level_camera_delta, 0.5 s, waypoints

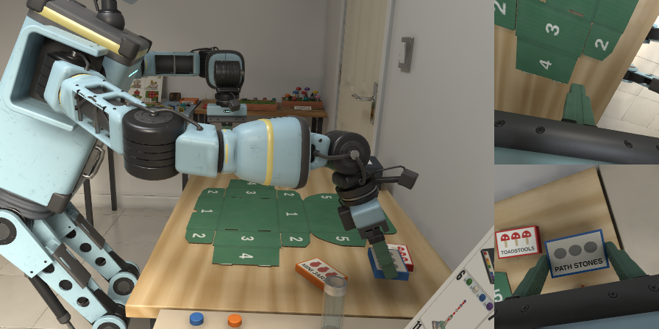R 251 374 684, 42 91 -6, -12 -1 -99, 84. L -51 317 1221, 1 100 0, -100 1 -6, 0. Base. Camera 437, 1 29 96, 100 -2 0

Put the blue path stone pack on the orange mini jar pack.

R387483526501429501496 L500499500500500500500 B500500500
